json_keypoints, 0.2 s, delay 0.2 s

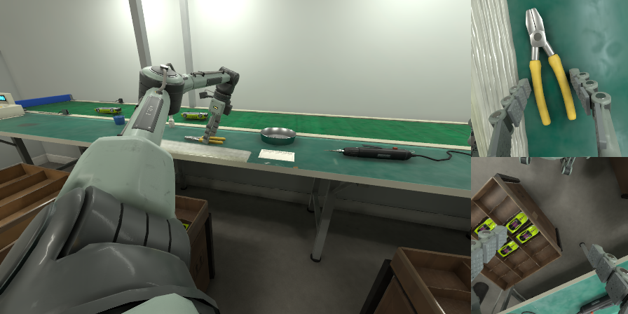R 476 69 951, 0 0 -100, 0 100 0, 116. L 394 805 772, -25 23 -94, 69 73 0, 63. Camera 113 81 1038, 44 79 -42, 87 -49 0
{"right": {"points": [476.4, 68.4, 1070.7, 476.5, 0.6, 950.6, 476.3, 136.6, 950.8]}, "left": {"points": [423.8, 776.9, 884.9, 422.2, 835.2, 772.1, 365.1, 774.9, 772.3]}}

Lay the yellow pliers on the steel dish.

{"right": {"points": [476.3, 68.3, 1070.8, 476.4, 0.4, 950.7, 476.2, 136.4, 950.9]}, "left": {"points": [423.5, 776.9, 883.6, 411.2, 823.6, 770.8, 376.1, 786.6, 770.8]}}
